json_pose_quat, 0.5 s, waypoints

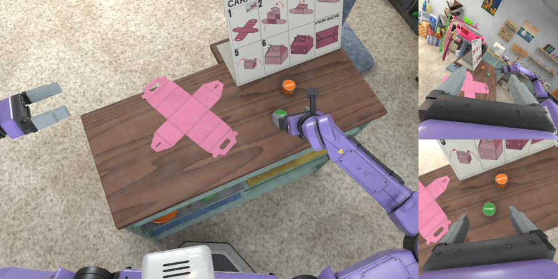R 582 -253 114, 60 16 -78, 26 -97 0, 89. L 489 345 341, 50 -86 -8, -79 -49 37, 94. Base. Camera 138 -26 1018, 36 2 -93, 4 -100 -1
{"right": {"position": [0.582, -0.253, 0.114], "rotation": [0.042, -0.935, -0.123, -0.329], "gripper": 0.089}, "left": {"position": [0.489, 0.345, 0.341], "rotation": [0.444, 0.696, -0.241, 0.511], "gripper": 0.094}, "base": [0.000, 0.000, 0.000]}

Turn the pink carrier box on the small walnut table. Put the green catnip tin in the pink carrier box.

{"right": {"position": [0.594, -0.251, 0.088], "rotation": [0.042, -0.934, -0.123, -0.332], "gripper": 0.076}, "left": {"position": [0.528, 0.217, 0.170], "rotation": [0.235, 0.835, -0.298, 0.400]}}
